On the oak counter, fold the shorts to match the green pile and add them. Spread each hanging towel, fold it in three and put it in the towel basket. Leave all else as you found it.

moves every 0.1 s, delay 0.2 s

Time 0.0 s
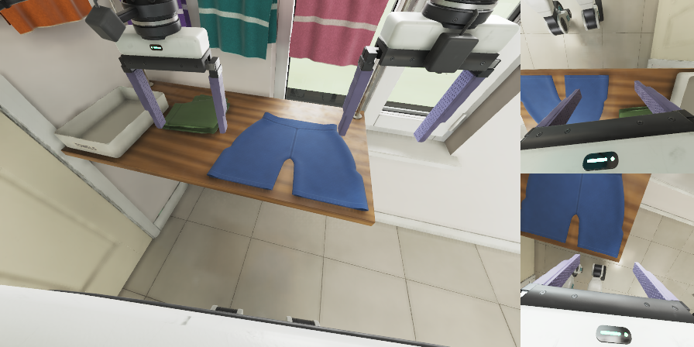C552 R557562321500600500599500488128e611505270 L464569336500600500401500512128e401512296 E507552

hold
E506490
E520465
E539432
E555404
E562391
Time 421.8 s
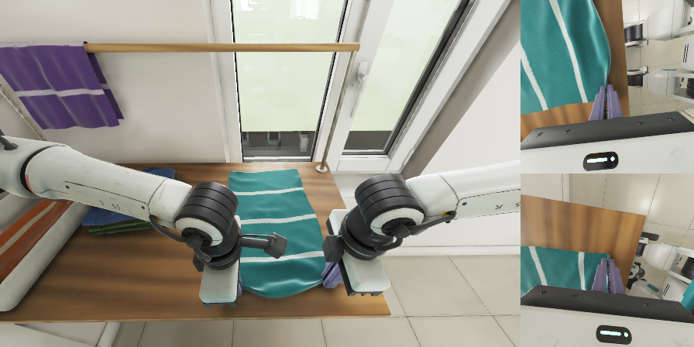C542 R538617290496600501502501400005e612527282 L488617287504600501502501400004e412537296 E500542

hold
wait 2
R500499500 L500498499
R500494498 L499493498
R499487495500500501495 L499487497501500499495
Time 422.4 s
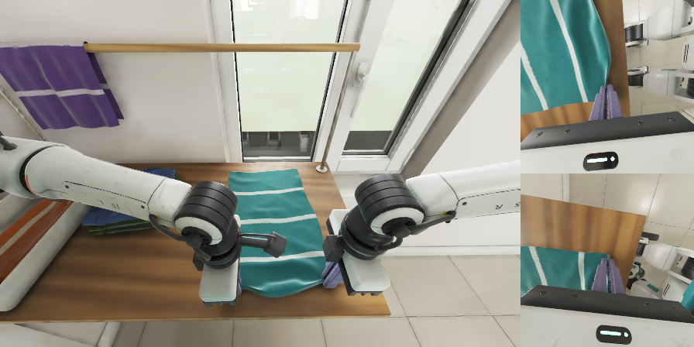C542 R538617290496600501502501400004e612527282 L488617287504600501502501400004e412537296 E500542

R498481493501500501500 L498482496
R498479493 L498479495
R498479493 L498479495
R498479493 L498479495
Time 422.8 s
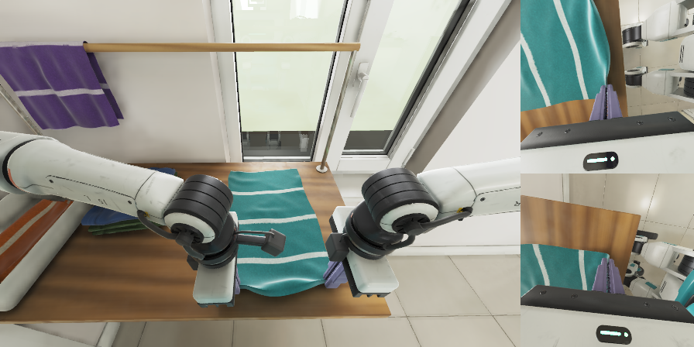C542 R538611288495600502502502400003e614523280 L487611286505600502502502400003e410533295 E500542

R498479492499500501500e501487494 L497479494499501499500e495485495
R498478492 L497478495e494485495
R497477493499500501500 L497477495499500499500
R496478494 L497478495
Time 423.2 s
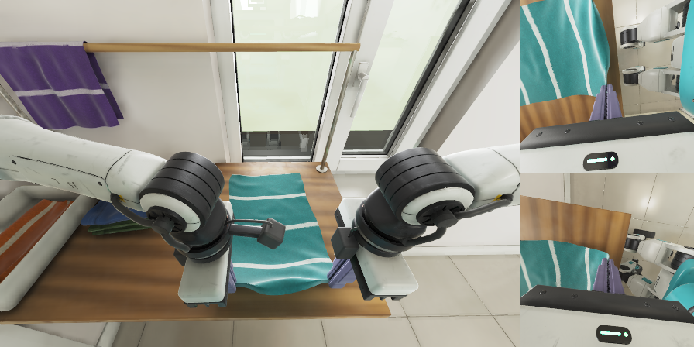C542 R537600284494600501502502400002e614518277 L486600283506600502502501400003e408527293 E500542

R497479495 L497478497499500500500
R497478498499500500500 L497478498
R497477500 L497478499
R498477500 L498478500
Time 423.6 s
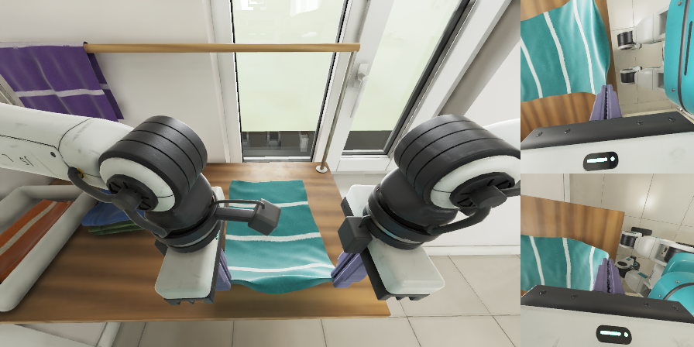C542 R536591282493600501502501400002e614514275 L485591281507600501502500400003e405522291 E500542

R498479500 L498479501
R498484500 L498483501
R499489500 L499489500
R500495500 L500495500
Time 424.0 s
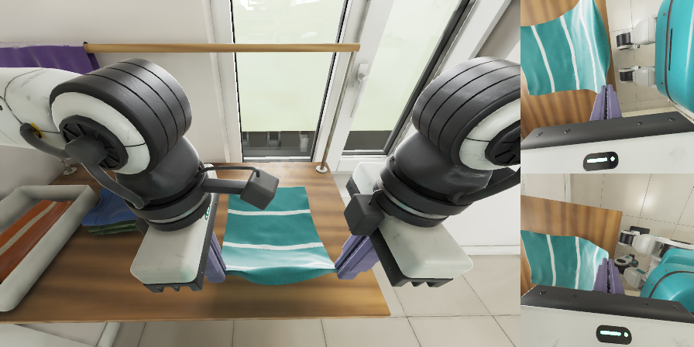C542 R534581282493600500501500400002e614510274 L484581282507600500502500400003e405518289 E500542

hold
R500500500 L500500500
hold
R500501500 L500501500
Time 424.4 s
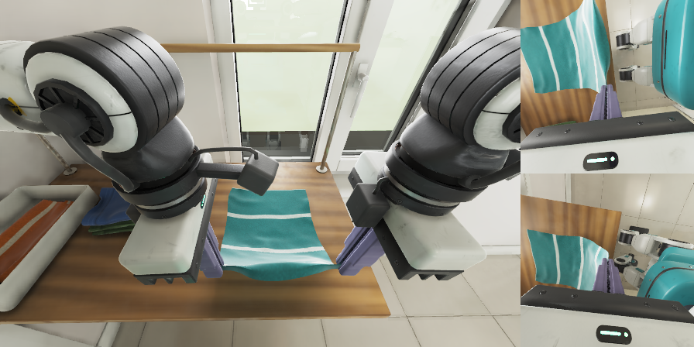C542 R534580282493600500501500400002e614509274 L484579281507600500502500400003e405518289 E500542

R499506501499500500500 L500506501499500500500
R498512502498500500500 L499512502498500500500
R498517504496500500500e497506506 L498516504497500500500
R498518506496500500500 L499518506496500499500
R499516509495499500500 L499516508495500499500
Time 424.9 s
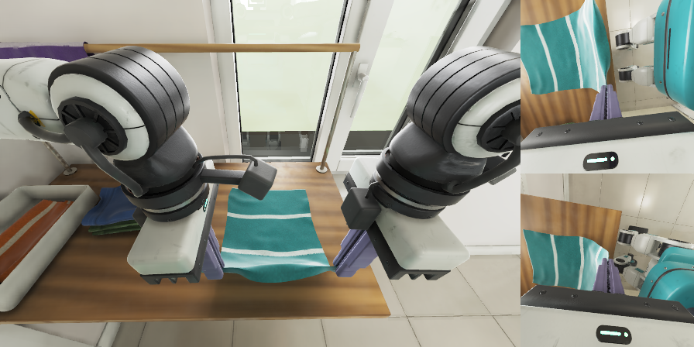C542 R534584283493600497501497400002e613511276 L483584282507600497502497400003e404521290 E500542

R499512511494499500500 L499513511494500500500
R500510514493500500500 L500510514493500500500e501508502
R500510517493500500500 L500509517492501500500
R500510519493500500500 L500509519492501500500
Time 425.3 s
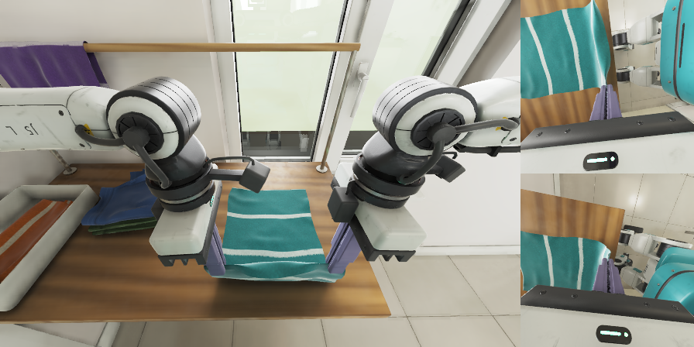C542 R533590289493599486502486401002e611515280 L483590288507599486501486401003e403526291 E500542

R500510519492500500500 L500511519492500500500
R500511519492500500500 L500511520493500500500
R500512520492500500500 L500512521493500500500
R500513520492499500500 L499513522492500500500
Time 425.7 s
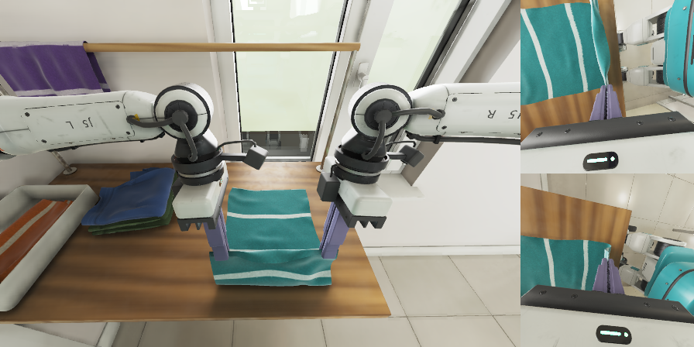C542 R533595297493597475502475403002e607520285 L483594296507597475501475403003e406531293 E500542

R500514521492499500500 L499514523492500500500
R500514519493500500500 L500514521492500500500
R500514517493500500500 L500514518493500500500
R500514515494500500500e483509511 L500514515494500500500
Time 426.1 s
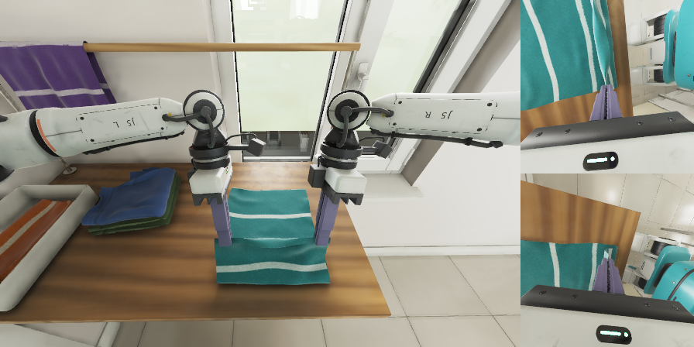C542 R533601305494592462503462407002e600527290 L483600306508592462501462408003e412537296 E500542

R499514513494500500500 L500514514495501500500
R500515512495500500500 L500515513495501500500
R500515511495500500500 L500515511495500500500
R500514510496500499500 L500514510496500500500
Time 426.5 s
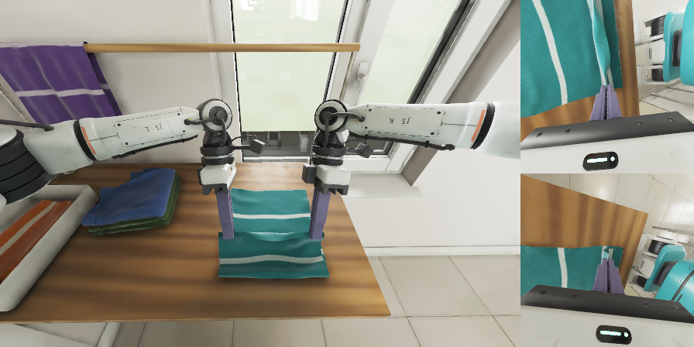C542 R533607312494588453503453412002e593532295 L483607312507588453500453412003e418542298 E500542

R500512509496500499500 L500512509496500500500
R500509507497500500500 L500509507497500500500
R500506506499500500510 L500506505499500500510
R500503504500499500506 L499503504500500500506
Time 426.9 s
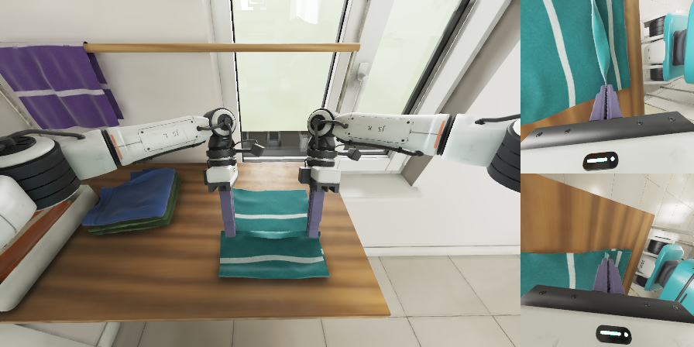C542 R533613316494585447503447415002e587537298 L483612316508585447500447415003e424546299 E500542

R500501503500500500513 L499501503501500500513
R500500502501500500500 L500500503
R500500503502500500508 L500499503501500500514
R500500504502500500500 L500499504502500500500
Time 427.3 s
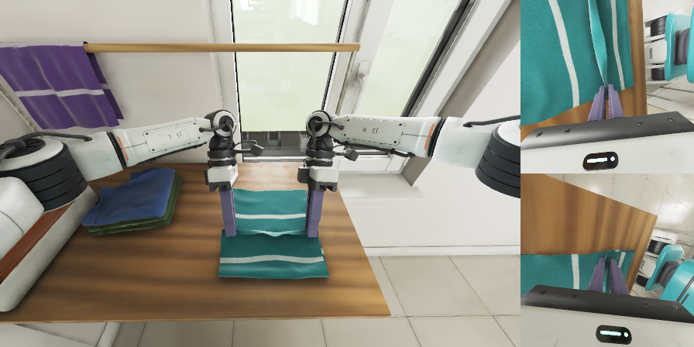C542 R533613317494585447503447415007e585538298 L483613317508585448500448415016e425546299 E500542

R500499506502500500514 L500500506502500500505
R499499508502500500500 L500500507502500500500
R499499509503500500500 L500499508503500500500
R500499510504500500500 L500498511504499500500
